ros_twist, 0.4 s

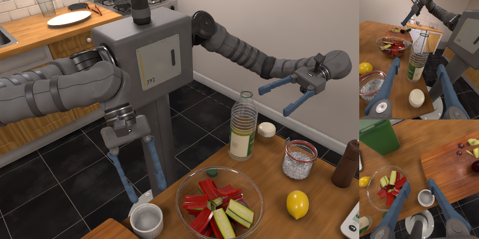R 482 -322 220, 56 -10 -82, -22 -97 -3, 52. L 453 192 197, -27 -93 -26, -96 26 6, 109. Camera 845 -486 728, -62 46 -63, 63 77 -6

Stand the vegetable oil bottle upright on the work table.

right_twist: {linear: {x: 0.000, y: 0.000, z: 0.000}, angular: {x: 0.00, y: 0.00, z: 0.00}}
right_gripper: {position: 0.052}
left_twist: {linear: {x: 0.001, y: 0.002, z: 0.001}, angular: {x: 0.00, y: 0.00, z: 0.00}}
left_gripper: {position: 0.109}
